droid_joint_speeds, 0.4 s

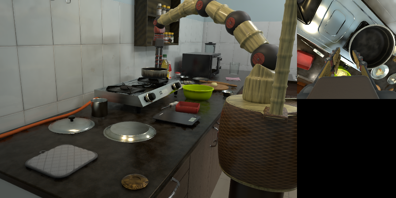R joints 29 47 8 50 -1 71 -67, 734 -393 243, 5 -4 -100, 62 -79 7, 44. Torso joints 256. Base. Camera 7 1172 425, 44 -87 -25, -89 -46 2

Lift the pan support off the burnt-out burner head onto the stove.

[-0.20, -0.22, 0.12, 0.26, -0.03, -0.13, 0.89, 0.67, 0.000, 0.000, 0.000, 0.000]
